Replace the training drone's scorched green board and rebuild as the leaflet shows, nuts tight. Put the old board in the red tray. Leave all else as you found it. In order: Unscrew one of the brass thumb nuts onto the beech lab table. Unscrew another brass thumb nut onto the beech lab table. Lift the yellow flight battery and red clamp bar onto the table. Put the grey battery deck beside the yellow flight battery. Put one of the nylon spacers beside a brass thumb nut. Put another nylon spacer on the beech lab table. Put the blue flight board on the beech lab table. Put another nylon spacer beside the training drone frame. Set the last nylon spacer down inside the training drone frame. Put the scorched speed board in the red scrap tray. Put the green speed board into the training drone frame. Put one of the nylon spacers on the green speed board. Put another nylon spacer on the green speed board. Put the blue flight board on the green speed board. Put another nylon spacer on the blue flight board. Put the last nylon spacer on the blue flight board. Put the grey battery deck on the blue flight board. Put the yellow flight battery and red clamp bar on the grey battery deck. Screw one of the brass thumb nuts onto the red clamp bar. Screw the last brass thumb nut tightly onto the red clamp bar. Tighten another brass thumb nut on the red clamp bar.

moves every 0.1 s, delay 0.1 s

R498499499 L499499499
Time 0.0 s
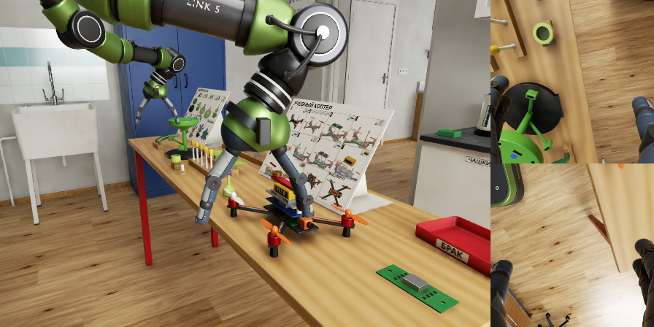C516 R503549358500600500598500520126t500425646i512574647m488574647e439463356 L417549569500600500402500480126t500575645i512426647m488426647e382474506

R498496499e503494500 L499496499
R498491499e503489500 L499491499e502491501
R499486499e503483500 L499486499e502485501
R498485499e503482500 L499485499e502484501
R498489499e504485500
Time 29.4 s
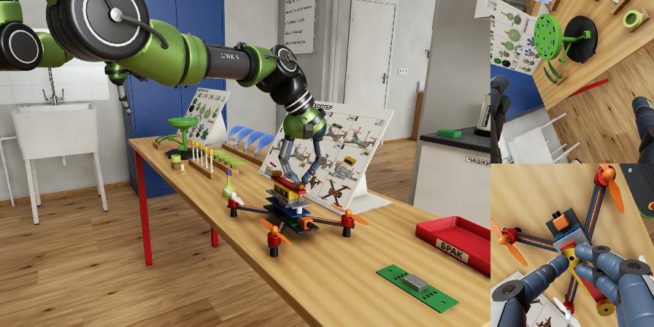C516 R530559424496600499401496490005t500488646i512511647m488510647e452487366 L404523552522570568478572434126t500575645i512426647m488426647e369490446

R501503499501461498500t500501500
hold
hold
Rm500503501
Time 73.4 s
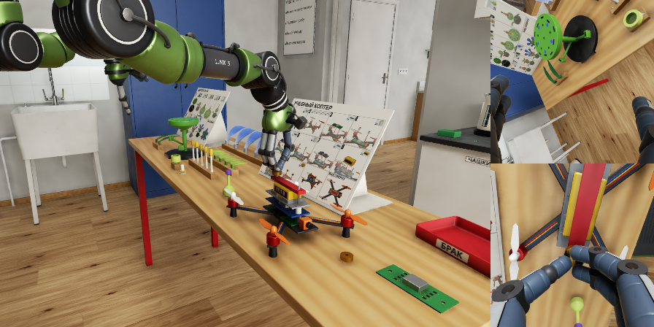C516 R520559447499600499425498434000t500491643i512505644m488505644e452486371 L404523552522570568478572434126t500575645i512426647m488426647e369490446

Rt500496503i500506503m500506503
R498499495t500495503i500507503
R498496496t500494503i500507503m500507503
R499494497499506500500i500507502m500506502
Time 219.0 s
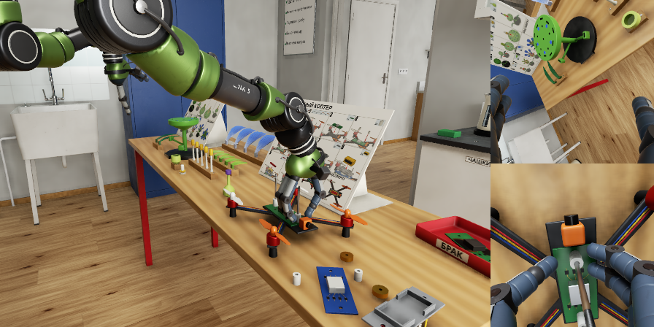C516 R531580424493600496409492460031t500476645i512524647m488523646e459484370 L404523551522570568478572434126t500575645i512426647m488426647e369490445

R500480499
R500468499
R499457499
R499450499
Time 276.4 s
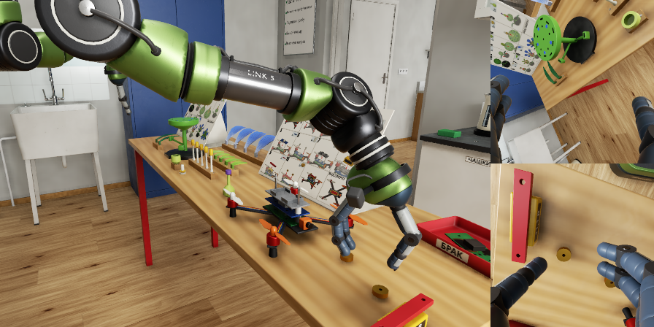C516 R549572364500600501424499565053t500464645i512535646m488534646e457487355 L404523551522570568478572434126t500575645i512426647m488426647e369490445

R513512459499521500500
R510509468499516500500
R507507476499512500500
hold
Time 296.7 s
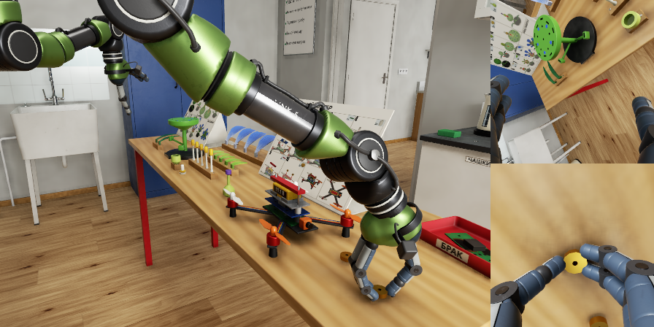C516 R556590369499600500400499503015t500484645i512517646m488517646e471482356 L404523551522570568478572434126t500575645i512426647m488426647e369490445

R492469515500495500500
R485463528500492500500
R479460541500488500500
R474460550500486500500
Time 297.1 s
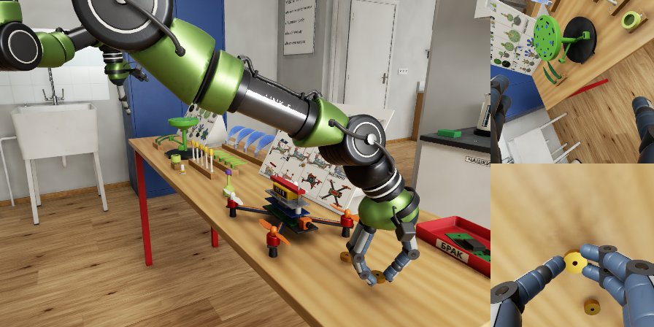C516 R555583372499600500400499499015t500484645i512517646m488517646e464485355 L404523551522570568478572434126t500575645i512426647m488426647e369490445

R471462556500484501500
R470465559500483501500
R470468560501483501500
R469470561501482500500
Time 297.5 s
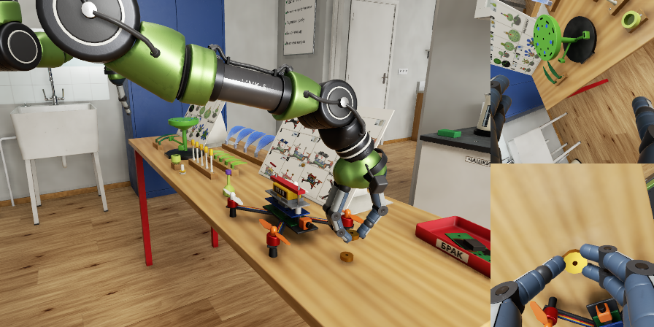C516 R547571388499600499401498484015t500484645i512517646m488517646e454487356 L404523551522570568478572434126t500575645i512426647m488426647e369490445

R469472562501482500500
R468473563501482500500
R468475563500482501500
R468477564500482501500
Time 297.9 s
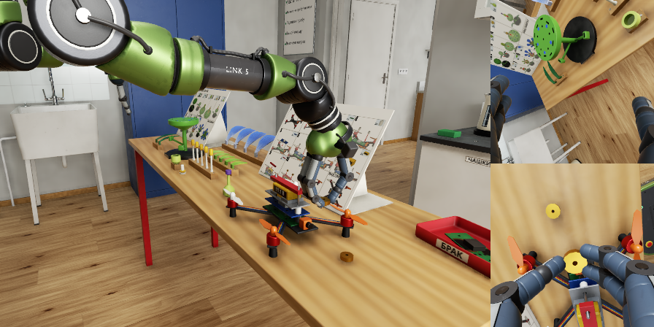C516 R537561409499600499407499464015t500484645i512517646m488517646e449488359 L404523551522570568478572434126t500575645i512426647m488426647e369490445

R468479564500481501500
R468482565501481501500
R468486564501481500500
R470493559501483500500
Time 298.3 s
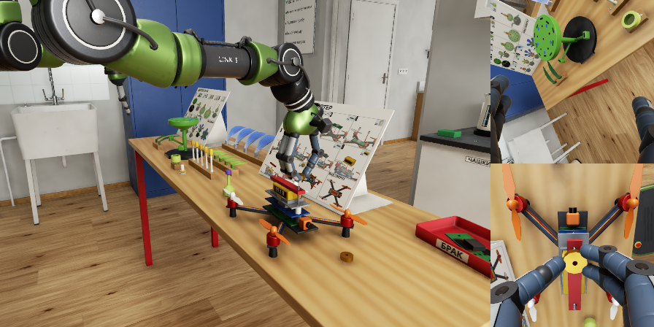C516 R529556427499600499414498449015t500484645i512517646m488517646e449488362 L404523551522570568478572434126t500575645i512426647m488426647e369490445

R474500551501485500500
R480508538501489501500
R487513524
R493513511
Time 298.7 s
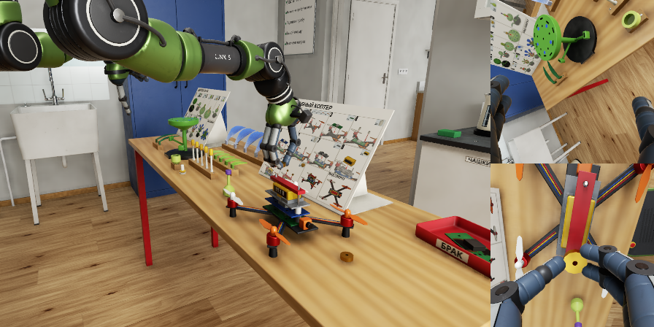C516 R520556444499600499425498434015t500484645i512517646m488517646e452486370 L404523551522570568478572434126t500575645i512426647m488426647e369490445

R497509504501498500500
hold
hold
R499500499500500500500
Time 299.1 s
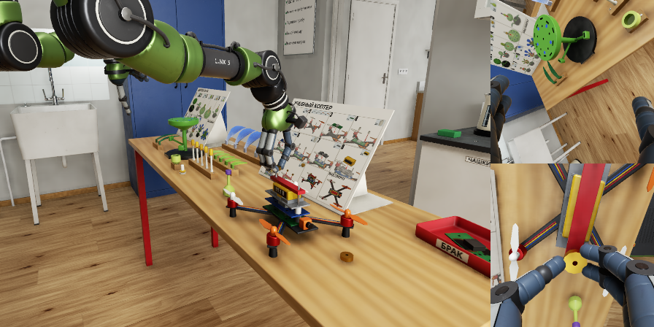C516 R519559447498600499426498433015t500484645i512517646m488517646e452486370 L404523551522570568478572434126t500575645i512426647m488426647e369490445

hold
hold
hold
R500501499
R501503499499500500500
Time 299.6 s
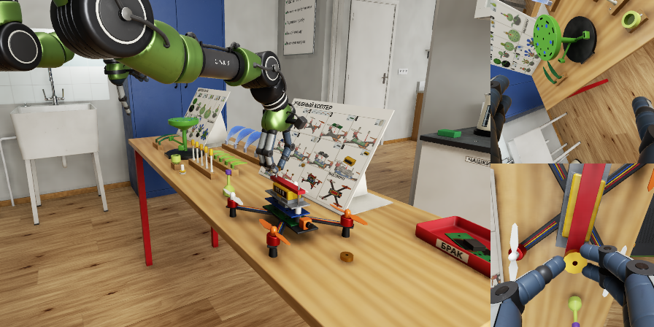C516 R519559447498600499426498433015t500484645i512517646m488517646e452485371 L404523551522570568478572434126t500575645i512426647m488426647e369490445

R501504499t500508497i500491496
R501505500
R500505499
R500505499
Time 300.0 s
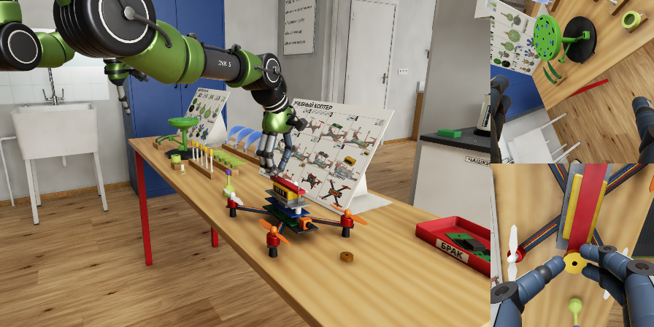C516 R520560447498600498426497433015t500484645i512516646m488517646e453485371 L404523551522570568478572434126t500575645i512426647m488426647e369490445

R500503499
hold
hold
hold
R499500499500506500500
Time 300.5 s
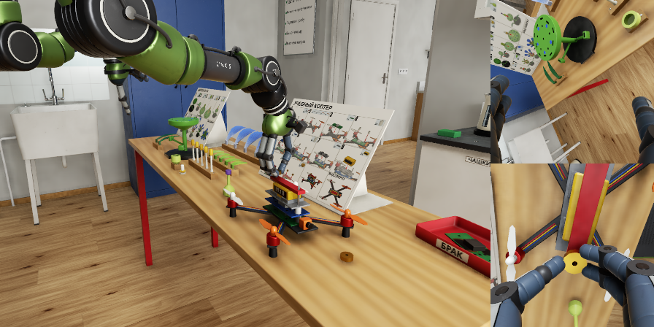C516 R520561447498600498426497433015t500484645i512516646m488517646e453485372 L404523551522570568478572434126t500575645i512426647m488426647e369490445

R499500498501513500500
R499500498500527500500
R499500498500541500500i500493498
R499500498500556500500
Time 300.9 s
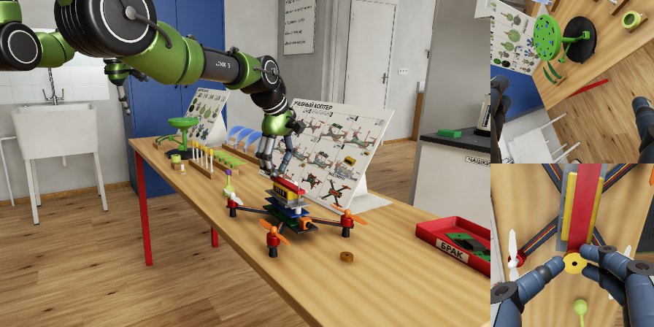C516 R520562447498600499419498441015t500484645i512516645m488516646e453485372 L404523551522570568478572434126t500575645i512426647m488426647e369490445

R499500498500568499500
R499500498500576499500
R499500498499581499500
R499500498499583500500
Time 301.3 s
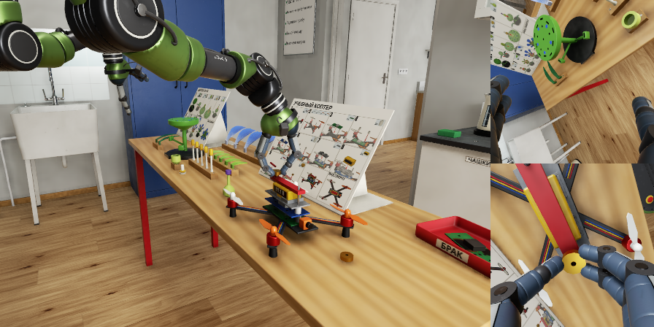C516 R519562446496600500400496499015t500483645i512515645m488515646e455483378 L404523551522570568478572434126t500575645i512426647m488426647e369490445

R499500497500584501500
R499500497502584503500
R499500497504584503500
R498499497505585503500
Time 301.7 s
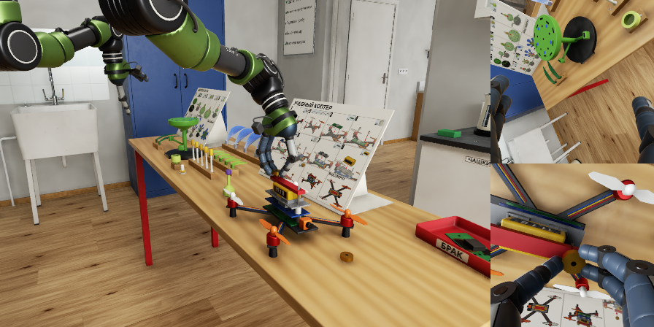C516 R519562446497600506442494582015t500483645i512515645m488515645e465473392 L404523551522570568478572434126t500575645i512426647m488426647e369490445

R498499498505585502500
R497499498505585502500
R497499499504584501500
R498499500502584501500
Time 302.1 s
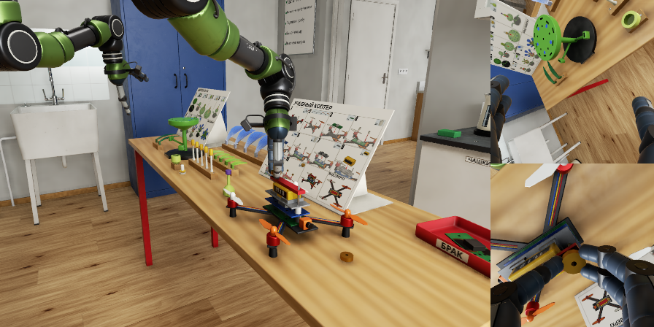C516 R519562446503599511515488598015t500483645i512515646m488515646e471468395 L404523551522570568478572434126t500575645i512426647m488426647e369490445

R498499501501584502500
R499499501500585503500
R500499501500585505500
R500499501500585507500
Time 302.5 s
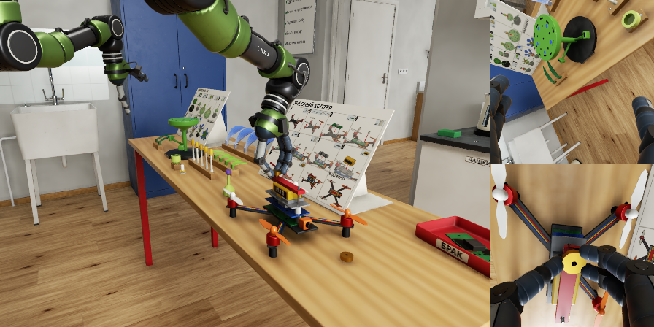C516 R519562446511599506584487552015t500483645i512516646m488516646e474468394 L404523551522570568478572434126t500575645i512426647m488426647e369490445

R501499501502585508500
R501499500503585508500
R501499500504584507500
R501499499504584504500
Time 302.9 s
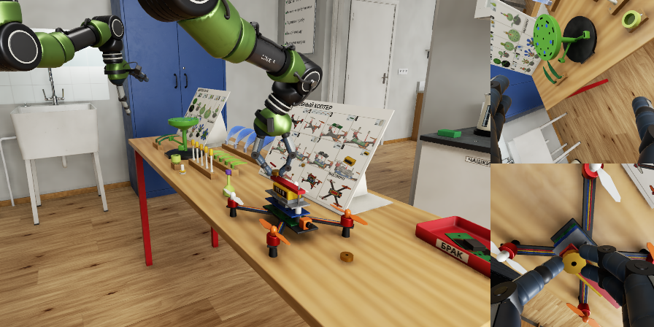C516 R519562446507600497595492469015t500483645i512515646m488516646e473472387 L404523552522570568478572434126t500575645i512426647m488426647e369490445

R501500499504584502500
R500500499503584501500
R500500499503583500500t500510497m500495499
R500499499503578499500
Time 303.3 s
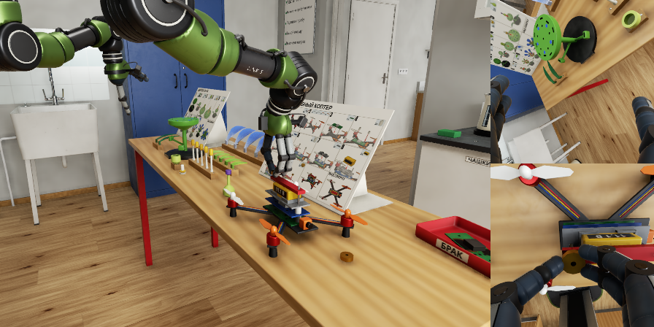C516 R519562447501600496527496404015t500483645i512515646m488515645e461482375 L404523551522570568478572434126t500575645i512426647m488426647e369490445

R500499499503572499500
R500499499503562498500
R500499499502544498500
hold
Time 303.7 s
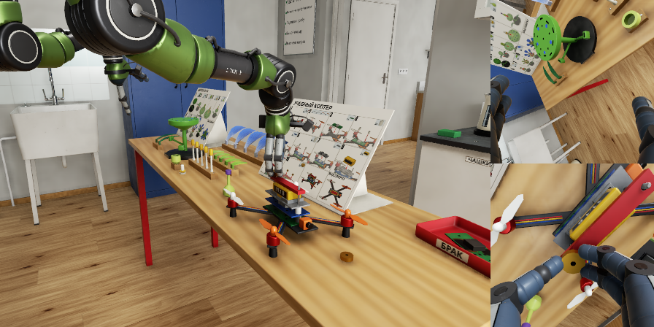C516 R519562446498600497462496408015t500483645i512515646m488515646e455485371 L404523551522570568478572434126t500575645i512426647m488426647e369490445

R500500499501511499500
hold
hold
hold
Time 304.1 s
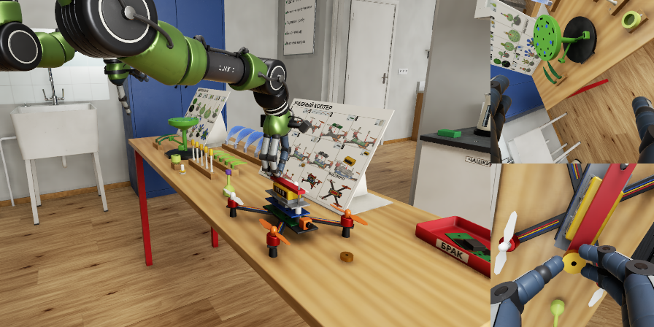C516 R519562447499600498443498418015t500483645i512515646m488516646e453485371 L404523551522570568478572434126t500575645i512426647m488426647e369490445

R499492498t500506498i500496499m500496499
R499486498500499500500t500502500i500499500m500499500
R499484499500489500500t500499500i500501500m500501500
R500486500500477500500t500498500i500502500m500502500
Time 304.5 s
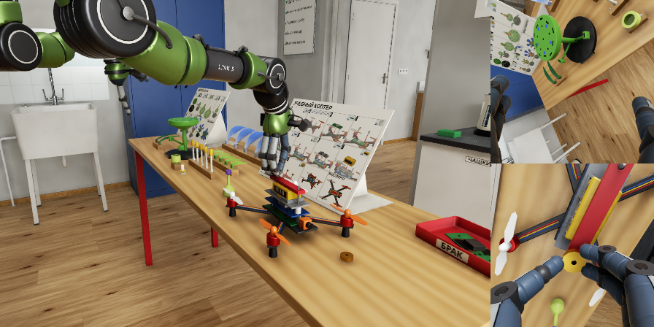C516 R519560446499600498443498418017t500482646i512516646m488516647e453485370 L404523551522570568478572434126t500575645i512426647m488426647e369490445

R499492499500459500500t500496500i500503500m500504500
R499497499500444500500t500496500i500504500m500504500
R499498500501433500500
R500498501501426500500
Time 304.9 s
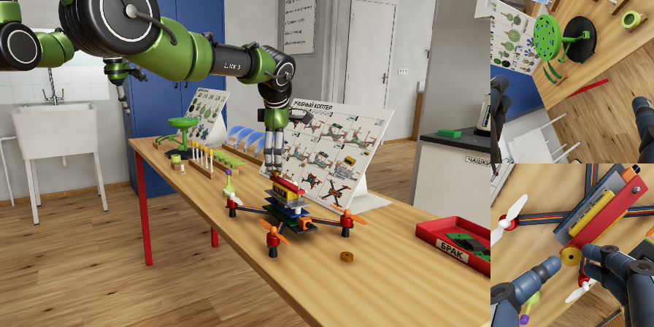C516 R519558446500600496481496402023t500479645i512519646m488520646e455485370 L404523551522570568478572434126t500575645i512426647m488426647e369490445

R500498501502422501500m500501500
R500498500501420501500
R499498500500419500500
R498498500498419498500
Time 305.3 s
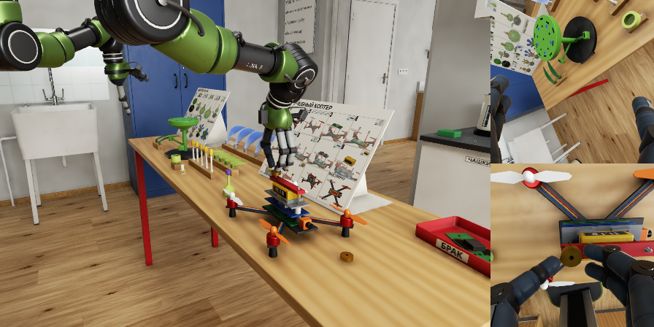C516 R519558446502600497557496418025t500478645i512520646m488521647e464481376 L404523551522570568478572434126t500575645i512426647m488426647e369490445

R497498499497419496500i500501500
R497498498497419495500
R497498497498419495500
R498498496499419495500
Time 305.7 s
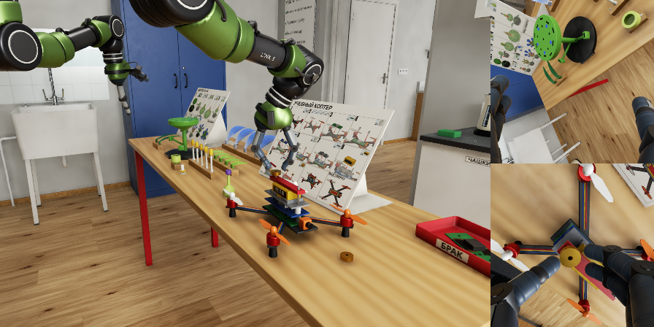C516 R519558446509600500599491487025t500478645i512521646m488521647e472473386 L404523551522570568478572434126t500575645i512426647m488426647e369490445

R498498497500419496500
R499498497500419498500
R499499497499419500500
R500499497498419501500
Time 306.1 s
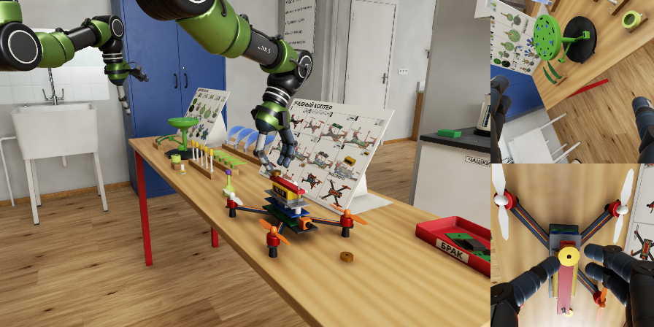C516 R519558446510599509575486565026t500478645i512521646m488521647e472470391 L404523551522570568478572434126t500575645i512426647m488426647e369490445

R500499498496419501500
R501499498495420500500
R500499499493420499500
R500499499493420498500
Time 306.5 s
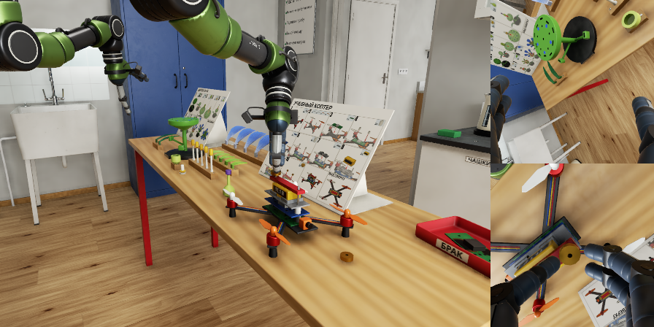C516 R519558446500599511502489599026t500478645i512521646m488521647e470470394 L404523551522570568478572434126t500575645i512426647m488426647e369490445

R500499499493419496500
R500499499494419496500
R500498499497419496500
R500498499498419497500
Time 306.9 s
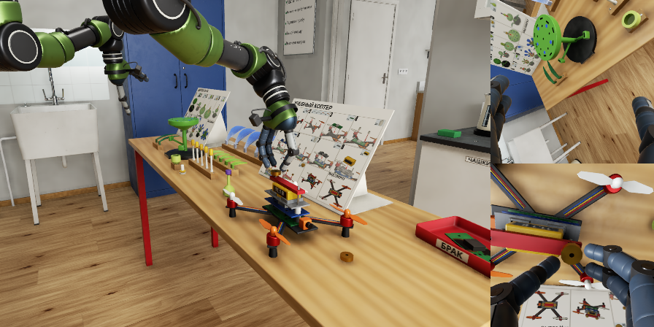C516 R519558446496600503427495569026t500478645i512521646m488521647e462475390 L404523551522570568478572434126t500575645i512426647m488426647e369490445

R500499499500419498500
R500499499501419498500
R500499499502422498500
R501498499502427498500
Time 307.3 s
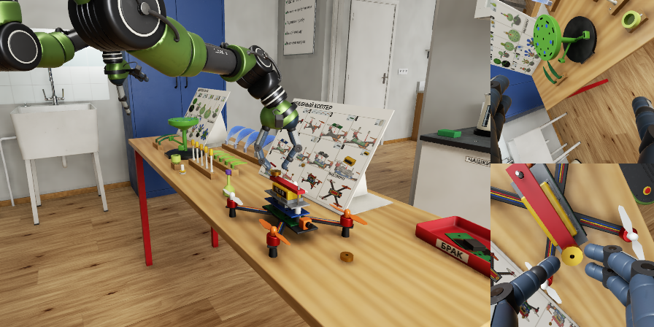C516 R519558446496600498402496481026t500478645i512521646m488521647e453484376 L404523551522570568478572434126t500575645i512426647m488426647e369490445

R501498500503439498500
R502498501503459498500
hold
hold
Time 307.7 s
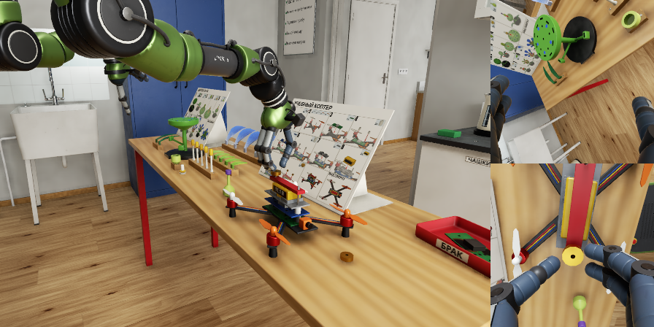C516 R519557446499600498423498436026t500478645i512521646m488521647e452485371 L404523551522570568478572434126t500575645i512426647m488426647e369490445

hold
hold
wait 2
R499499498500500501500t500507500i500493500m500493500
R498499498t500501500i500500501m500499500
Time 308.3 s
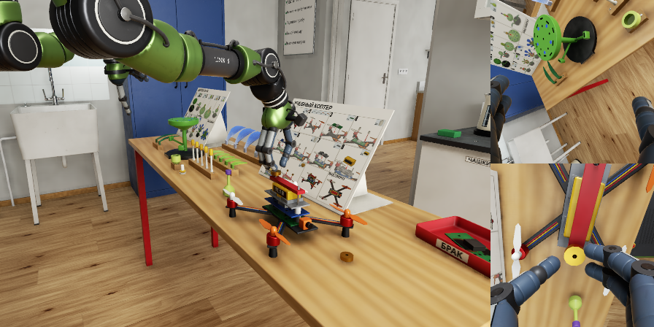C516 R520557447499600499426498433026t500478645i512521646m488521647e452486370 L404523551522570568478572434126t500575645i512426647m488426647e369490445

R498499498t500504499i500497500m500496499
Rt500505500i500495500m500495500
Rt500504500i500495500m500496500
Rt500504500i500495500m500496500
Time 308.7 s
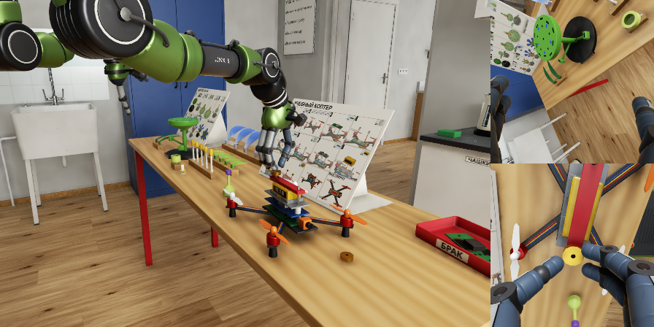C516 R519557446498600499426498433016t500483645i512517647m488516646e452486370 L404523551522570568478572434126t500575645i512426647m488426647e369490445

Rt500500501i500499500m500499500
R499500499t500504499i500497499m500497499
R499503499t500502500i500497500m500497500
R499506499500501500500t500503499i500497500m500498500
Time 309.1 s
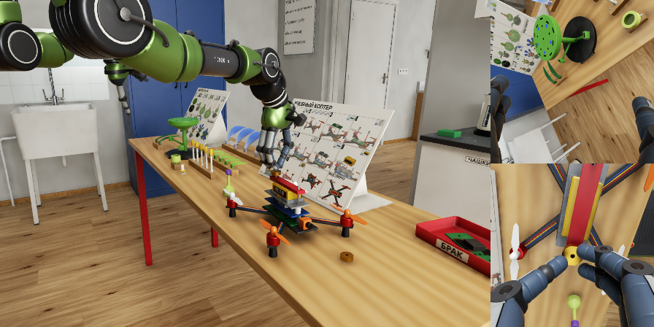C516 R519557446498600499426498433008t500487645i512513646m488512646e452486370 L404523551522570568478572434126t500575645i512426647m488426647e369490445

R500506499500505500500t500500501
R500504499500511500500t500503499i500498499m500499499
R499503498500527500500t500506498i500495498m500495498
R499503497500543501500t500498501i500500501m500500501
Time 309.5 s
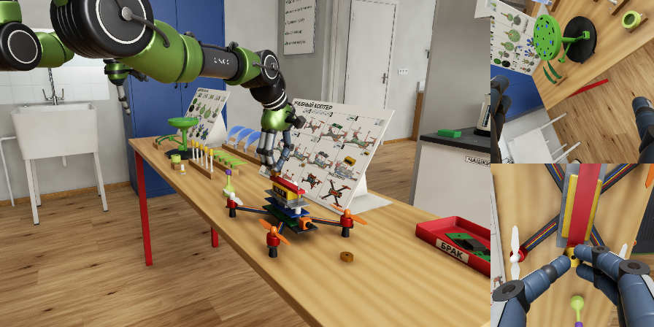C516 R519559447498600499422498437003t500490644i512510646m488510646e452485371 L404523551522570568478572434126t500575645i512426647m488426647e369490445

R499502497500558501500i500502501
R500502496500570500500t500495502
R500502497499577499500
R501503496499581499500t500496502
